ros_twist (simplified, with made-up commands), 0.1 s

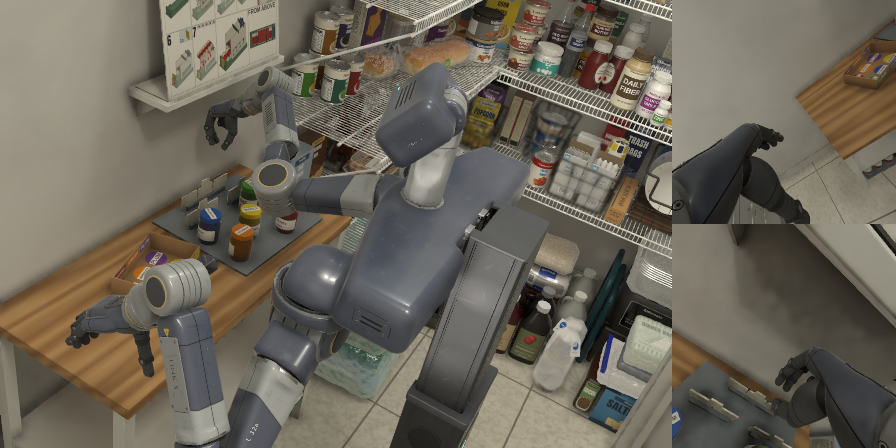R 667 -350 207, 7 0 -100, 100 -2 7, 16, tips 15 31 124, 24 63 125, 6 62 125, -10 40 66, -21 39 60. L 331 343 241, 0 0 -100, -100 0 0, 96, tips 15 12 123, 21 -106 124, 4 -106 125, -13 -107 122, -28 -104 102. Base. Camera -226 932 1070, 32 -77 -56, -85 -49 18

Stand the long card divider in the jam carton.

right_twist: {linear: {x: 0.084, y: -0.037, z: -0.150}, angular: {x: 0.00, y: -0.05, z: -0.02}}
right_gripper: {position: 0.017}
right_thumb: {thumb_x: 0.000, thumb_y: 0.000, thumb_z: 0.000}
right_index: {index_x: 0.000, index_y: 0.000, index_z: 0.000}
right_middle: {middle_x: 0.000, middle_y: 0.000, middle_z: 0.000}
right_ring: {ring_x: 0.000, ring_y: 0.000, ring_z: 0.000}
right_little: {little_x: 0.000, little_y: 0.000, little_z: 0.000}
left_twist: {linear: {x: 0.000, y: 0.000, z: 0.000}, angular: {x: 0.00, y: 0.00, z: 0.00}}
left_gripper: {position: 0.096}
left_thumb: {thumb_x: 0.000, thumb_y: 0.000, thumb_z: 0.000}
left_index: {index_x: 0.000, index_y: 0.000, index_z: 0.000}
left_middle: {middle_x: 0.000, middle_y: 0.000, middle_z: 0.000}
left_ring: {ring_x: 0.000, ring_y: 0.000, ring_z: 0.000}
left_little: {little_x: 0.000, little_y: 0.000, little_z: 0.000}
cmd_vel: {linear: {x: 0.000, y: 0.000}, angular: {z: 0.00}}
